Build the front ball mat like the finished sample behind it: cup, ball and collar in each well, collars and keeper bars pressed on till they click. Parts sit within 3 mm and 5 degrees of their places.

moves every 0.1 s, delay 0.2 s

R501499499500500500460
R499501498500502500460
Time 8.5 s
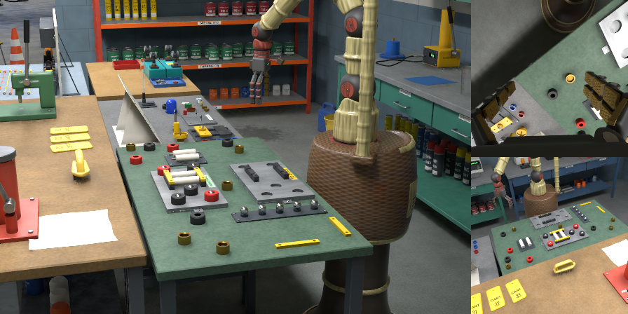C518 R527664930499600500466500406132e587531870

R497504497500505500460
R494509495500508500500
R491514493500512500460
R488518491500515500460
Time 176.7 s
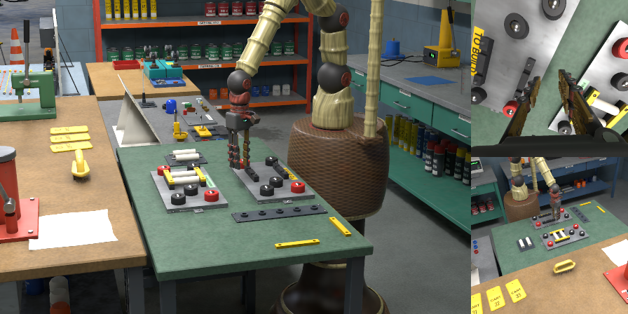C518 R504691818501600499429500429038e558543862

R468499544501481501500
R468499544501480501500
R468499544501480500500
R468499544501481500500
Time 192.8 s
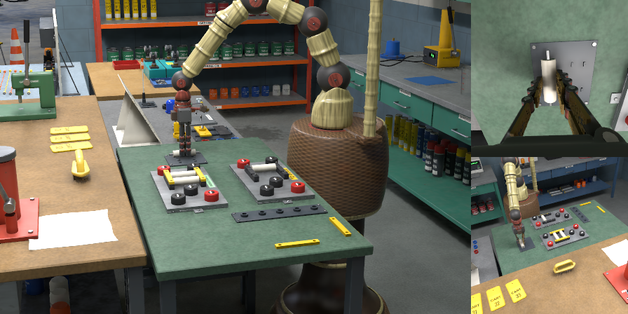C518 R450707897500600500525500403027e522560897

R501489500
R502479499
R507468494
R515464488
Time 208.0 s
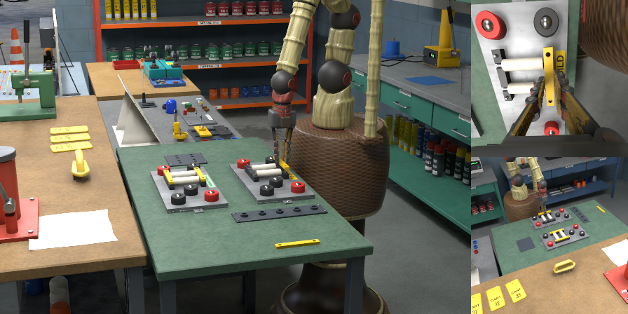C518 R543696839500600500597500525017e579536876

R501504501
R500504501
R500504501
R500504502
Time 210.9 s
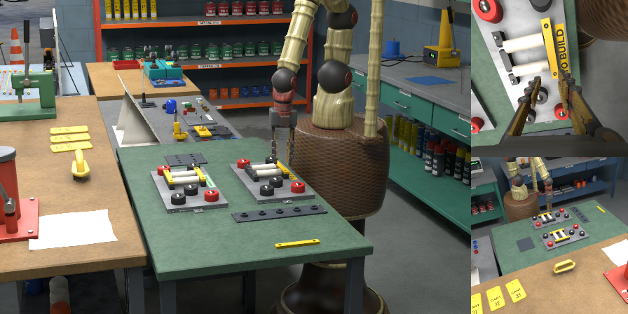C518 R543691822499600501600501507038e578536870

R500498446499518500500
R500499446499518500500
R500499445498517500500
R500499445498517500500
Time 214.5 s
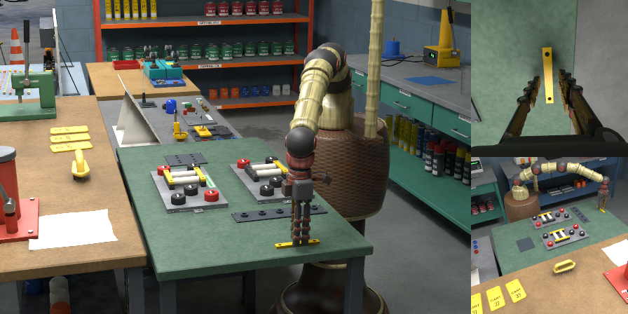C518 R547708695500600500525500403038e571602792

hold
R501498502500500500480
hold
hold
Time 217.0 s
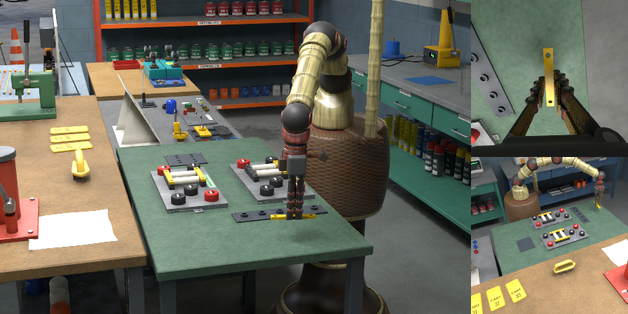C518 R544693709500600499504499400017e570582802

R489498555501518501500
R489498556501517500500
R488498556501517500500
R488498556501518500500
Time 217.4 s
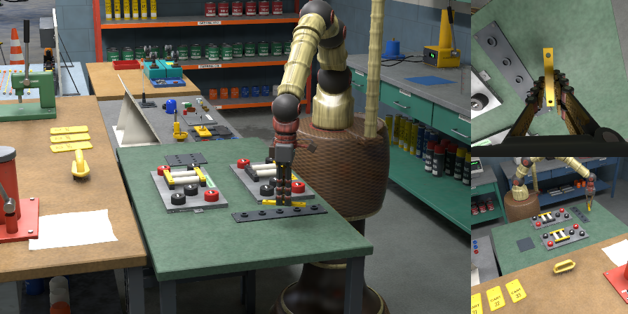C518 R539692732500600499478499402017e568566816

R489498555501518500500
R489498555501517500500
R489498555501517500500
R488498555501517500500
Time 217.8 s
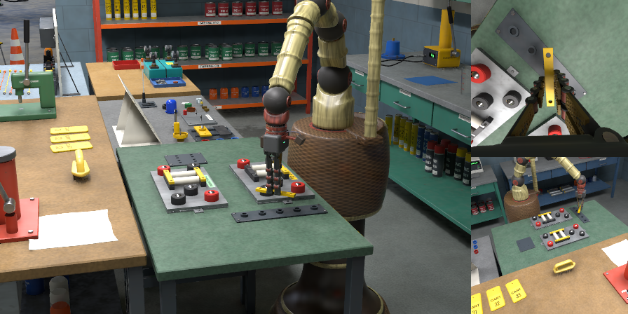C518 R533692756500600499454499411017e567556829

R488498555501518500500
R488498555501518501500
R489499555501517501500
R489498556501517500500
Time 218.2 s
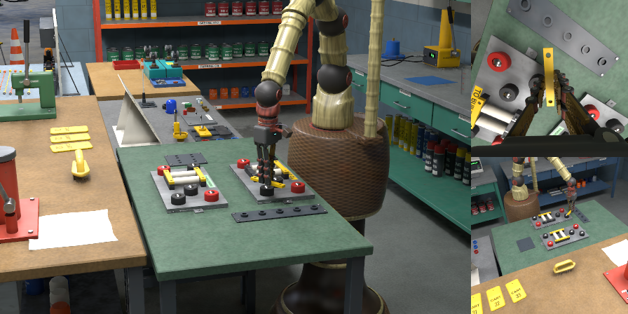C518 R528692779500600499432500426017e566549842

R489498556501517500500
R488498555500517500500
R488499555501518500500
R488499555501518501500
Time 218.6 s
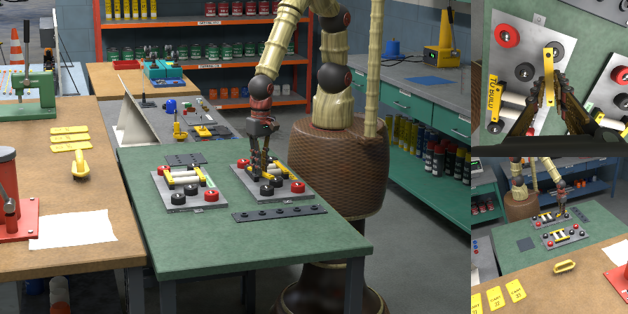C518 R523692802500600499416500446017e565543855

R488499553501517501500
R491501546501513500500
R493502535501510500500
R495504519
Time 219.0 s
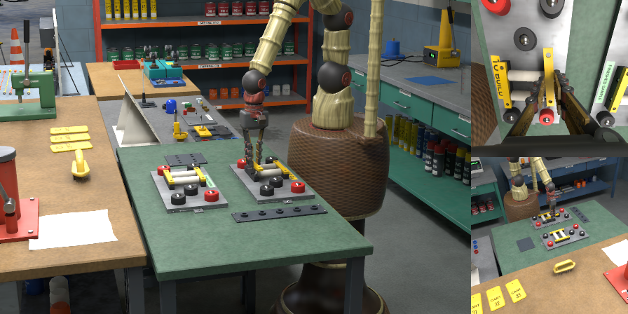C518 R517692825500600499405500469017e565540867

R498506507
R500505501
R500502500
hold
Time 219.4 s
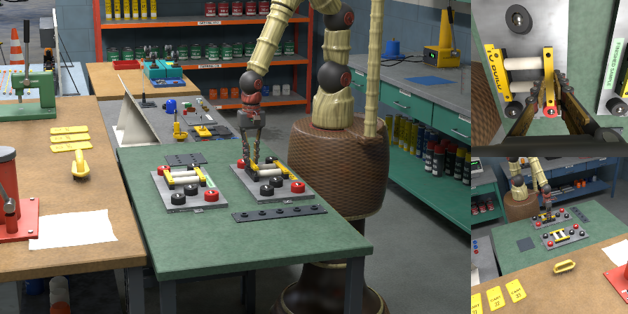C518 R516695832500600500403500475017e564540870

hold
hold
hold
hold
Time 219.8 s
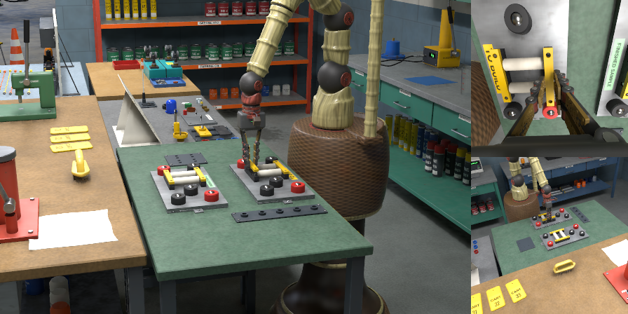C518 R516696832500600500403500475017e563541869

hold
hold
R500499500
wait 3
R501499502
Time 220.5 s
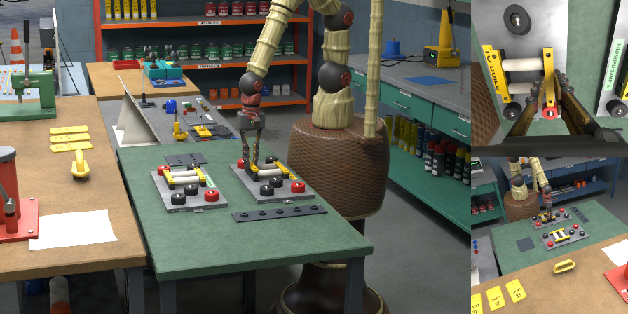C518 R515696831500600500403500475017e563541869

R501501502500501500500
R501503502
R501504501
R501504501
R501504501
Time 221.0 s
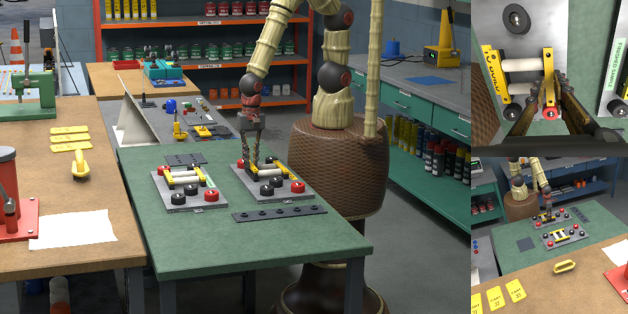C518 R516697831500600500403500475017e562541869

R501504502
R501504502
R501504501
R501504501
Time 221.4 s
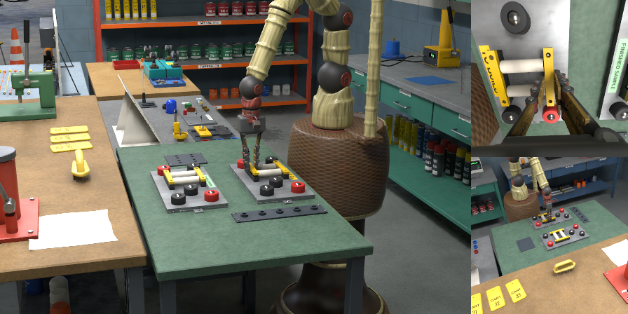C518 R516699831500600500403500475017e561542868

R501507501
R502509501
R502510502
hold
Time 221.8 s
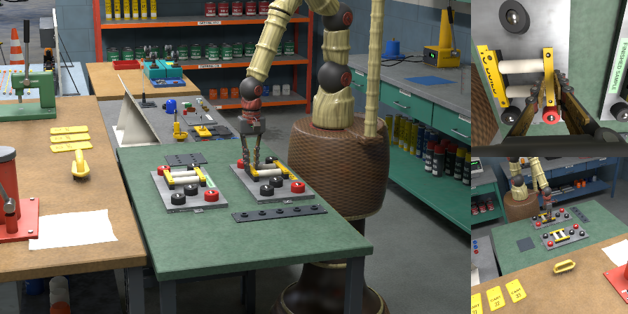C518 R516700831500600500403500475017e560543867

hold
R501504501
R501501501500500500511
R501500501
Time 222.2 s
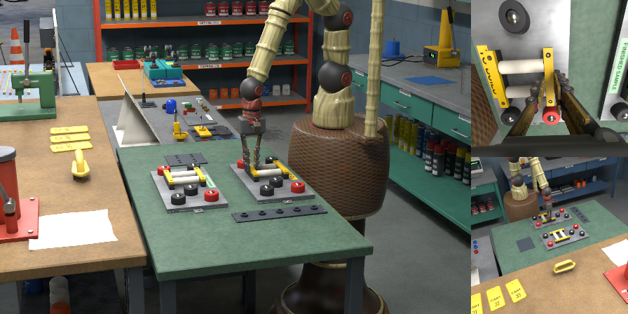C518 R516700831500600500403500475017e560543867

hold
hold
hold
hold
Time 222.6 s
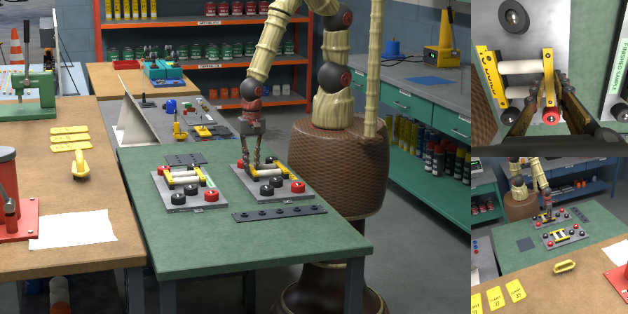C518 R516701831500600500403500475023e560543867

hold
R501498502
hold
hold
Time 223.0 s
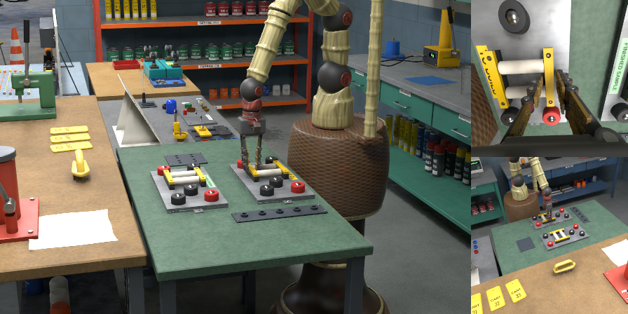C518 R516701831500600500403500475028e560543867

hold
R501492501
R500484501500500500540
R500474501500500500540
R501467501500500500540
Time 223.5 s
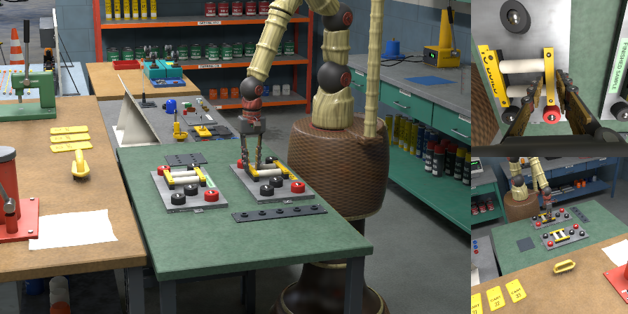C518 R516699832500600500403500475028e561542867

R501460501500500500540
R501458501500500500540
R500463501500500500535
R500471501
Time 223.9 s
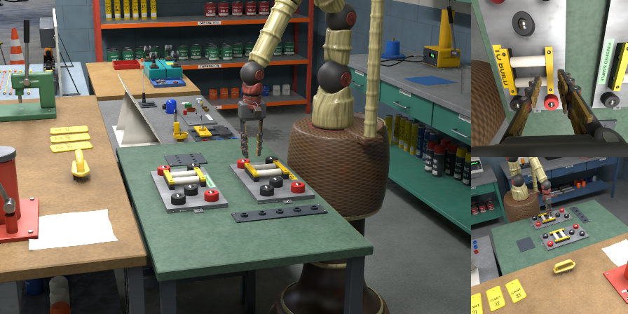C518 R516684832500600500403500475038e569536873

R500481501
R500489501
hold
hold
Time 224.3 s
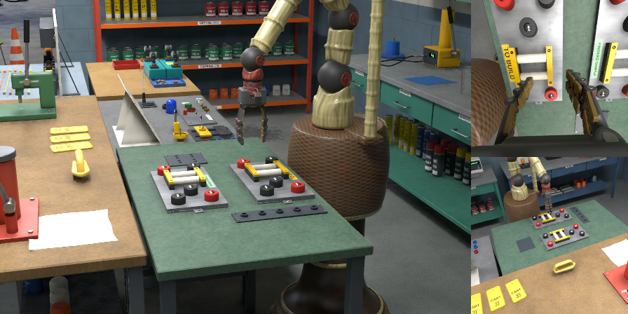C518 R516674832500600500403500475070e576532879

hold
hold
hold
hold
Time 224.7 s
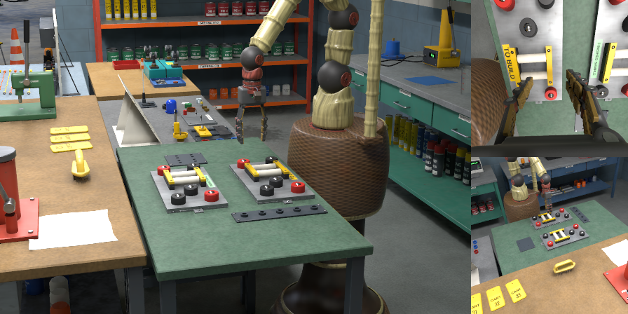C518 R516673831500600500403500475070e576532879

hold
hold
hold
hold
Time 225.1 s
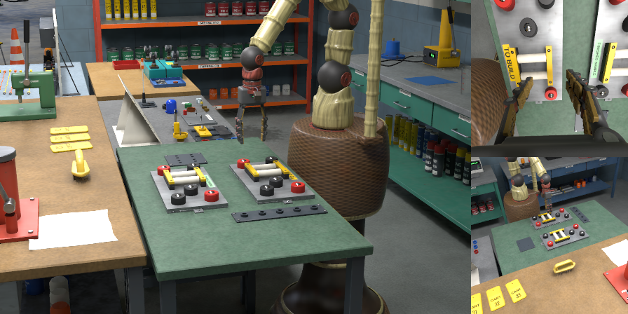C518 R516674831500600500403500475069e576532879

done
